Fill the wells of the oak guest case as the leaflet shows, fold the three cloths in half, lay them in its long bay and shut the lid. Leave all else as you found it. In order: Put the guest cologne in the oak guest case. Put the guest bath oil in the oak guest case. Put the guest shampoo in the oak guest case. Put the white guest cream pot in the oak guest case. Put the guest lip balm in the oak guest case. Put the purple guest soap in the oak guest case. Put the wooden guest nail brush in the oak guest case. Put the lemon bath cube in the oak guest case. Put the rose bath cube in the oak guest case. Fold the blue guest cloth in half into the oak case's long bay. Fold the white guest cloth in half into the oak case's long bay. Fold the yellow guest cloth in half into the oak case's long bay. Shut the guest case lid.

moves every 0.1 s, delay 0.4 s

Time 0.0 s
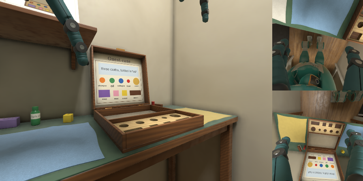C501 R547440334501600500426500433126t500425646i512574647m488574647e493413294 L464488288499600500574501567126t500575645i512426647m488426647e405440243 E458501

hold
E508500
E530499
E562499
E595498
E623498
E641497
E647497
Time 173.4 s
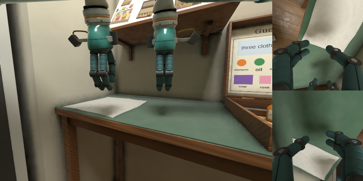C506 R523504335507596528480529406038t500472646i512527647m488527647e591454302 L481505334505594533513466593038t500528645i512473646m488473647e405458300 E500507

R496501503499501500500 L497500505499501500500
R490502506498502501500 L494500511498503501500
R486504509497503501500 L491502517497504501500
R484505510497504501500 L489503521496505501500
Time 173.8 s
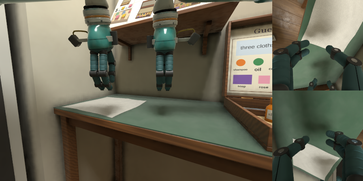C506 R523504335507596529480529406038t500472646i512527647m488527647e591454302 L481505334505594533513466593038t500528645i512473646m488473647e406458300 E500507

R481506512497505501500 L487504525495506501500
R480507514496505502500 L487505526495506501500
R479509515496506502500 L487507527495507502500
R479510515496506502500 L487509527495507502500
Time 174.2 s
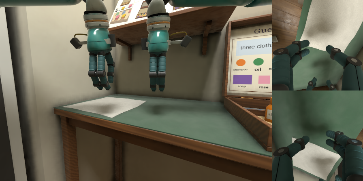C506 R517506339506597524476525406038t500472646i512527647m488527647e585455304 L478505341505596529518471594038t500528645i512473646m488473647e405459300 E500507

R479511515496506502500 L487510527495507501500
R480511515495505502500 L488511527494507501500
R481511515495505502500 L489512526494507502500
R481512515495505502500 L489513526494506503500
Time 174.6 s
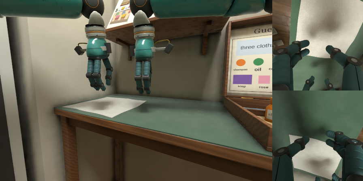C506 R509509344506598518468519407038t500472646i512527647m488527647e577457307 L473508351505598521527478594038t500528645i512473646m488473647e405461300 E500507

R483512514495503503500 L490514524494505503500
R485512513495502503500 L492515521494504503500
R488512512495502503500 L494515518495503502500
R490510510495502502500 L495513515496503502500
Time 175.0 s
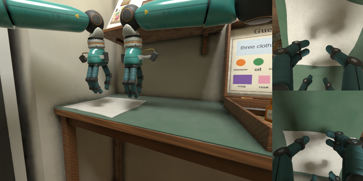C506 R501514350504599510460511409038t500472646i512527647m488527647e565461309 L467513362505599511537488592038t500528645i512473646m488473647e411464303 E500507

R491509508496502502500 L496511512497502502500
R492507506498501502500 L497509509498502502500
R496504503499500501500 L498505505
R499501501 L500502502
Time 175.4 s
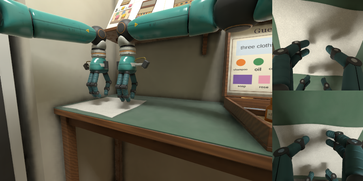C506 R495520356501600501457501410038t500472646i512527647m488527647e554465309 L464519370501600502543498590038t500528645i512473646m488473647e421466307 E500507

hold
hold
hold
R500504500
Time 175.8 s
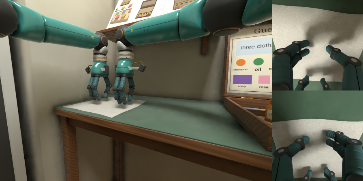C506 R492522358499600498455497411038t500472646i512527647m488527647e548467309 L463522374499600499545501589038t500528645i512473646m488473647e428468309 E500507

R500508500
R500508500
R500505500
R500503500
R500503500
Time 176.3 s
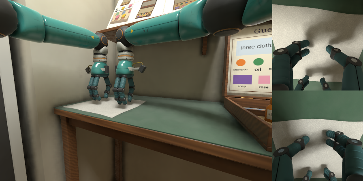C506 R492524358499600498455497411038t500472646i512527647m488527647e548468309 L463522374499600499545501589038t500528645i512473646m488473647e427468309 E500507

R500503500
R500504500
R500504500
hold
